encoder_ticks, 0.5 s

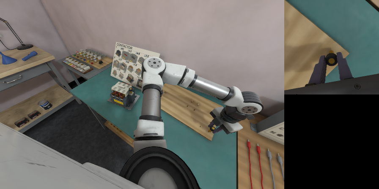R joints -22 105 93 119 78 80 -38, 574 -259 57, 0 0 -100, -84 -54 0, 23. Torso joints 611. Base. Head 20 47. Camera 245 27 552, 64 23 -73, 34 -94 0
1795,3244,3102,3407,2935,2962,1612,23,611,0,0,2048,2273,2583

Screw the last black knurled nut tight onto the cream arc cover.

1694,3289,3007,3431,2855,3012,1543,12,611,0,0,2048,2272,2583
